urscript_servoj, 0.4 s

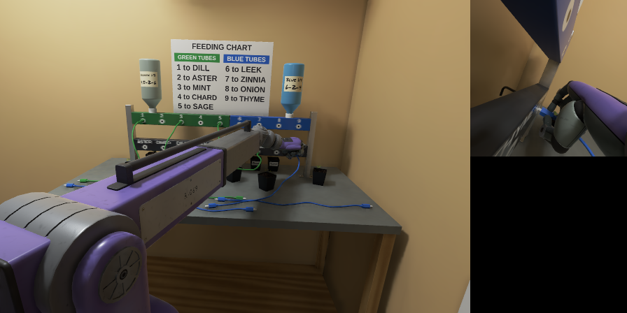R joints -3 90 285 -64 -53 92, 970 -100 108, 51 -28 -81, 37 -78 50, 0, tips 18 36 106, 19 56 103, 7 31 73, -8 28 69, -16 29 61. Torso joints 570. Base. Camera -89 -281 402, 87 40 -28, 42 -91 3
servoj([-0.0450, 1.5723, 0.285, -1.1196, -0.9302, 1.6099])
rq_move(255)
set_thumb([0.018, 0.036, 0.106])
set_index([0.019, 0.056, 0.103])
set_middle([0.007, 0.031, 0.073])
set_ring([-0.008, 0.028, 0.069])
set_little([-0.016, 0.029, 0.061])
set_torso([0.570])
set_base([0.000, 0.000, 0.0000])

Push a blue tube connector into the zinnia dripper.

servoj([-0.0531, 1.5697, 0.294, -1.1217, -0.9298, 1.6131])
set_thumb([0.020, 0.055, 0.091])
set_index([0.023, 0.038, 0.088])
set_ring([-0.008, 0.028, 0.066])
set_little([-0.015, 0.030, 0.064])
set_base([0.000, 0.000, -0.0001])
